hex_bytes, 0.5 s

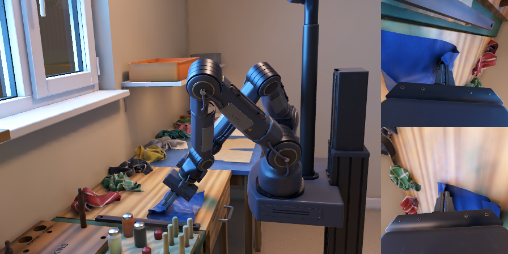R -68 560 1385, -58 80 15, 77 60 -21, 2. L -107 558 1212, -58 80 15, -78 -60 19, 2. Base. Camera 1353, -1 23 97, 100 4 0

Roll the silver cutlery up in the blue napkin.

7FC87F7DB85D7FA801F398047677D17AA7FD7FFFFF800800800
